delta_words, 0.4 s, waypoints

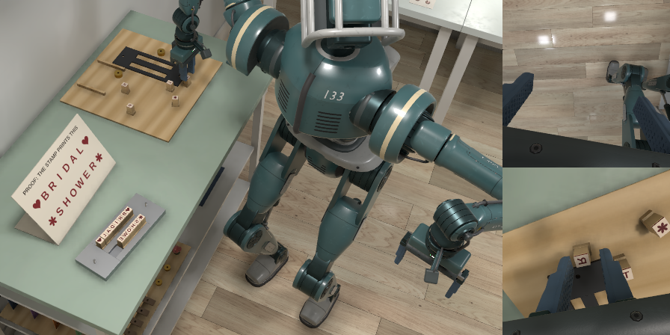R -130 1388 1436, -1 100 -1, -51 -1 -86, 30. L 417 1154 625, 0 100 0, -78 0 63, 110. Base. Camera 1456, 4 79 61, 100 -5 0

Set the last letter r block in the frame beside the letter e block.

R right 1 away 8 tipaway 0 L right 0 B500500500
